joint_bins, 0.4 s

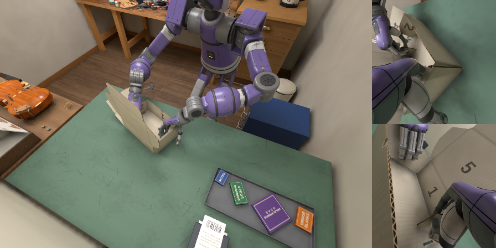R joints 61 33 -35 100 35 -52 -7, 614 -121 39, 41 -3 -91, 70 66 29, 0, tips 15 37 106, 19 50 109, 6 46 61, -10 43 56. L joints 106 41 -91 90 82 -43 -59, 608 109 47, 54 14 -83, 7 97 22, 67, tips 15 -6 125, 21 -89 125, 4 -87 125, -13 -88 121. Torso joints 399. Base. Camera 933 406 747, -50 -33 -80, -55 83 0

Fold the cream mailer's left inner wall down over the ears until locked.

128 128 128 127 128 128 128 0 128 128 128 128 128 128 128 128 128 128 128 128 133 111 128 101 148 105 112 172 128 128 128 127 129 128 128 128 128 128 128 128 128 128 128 128
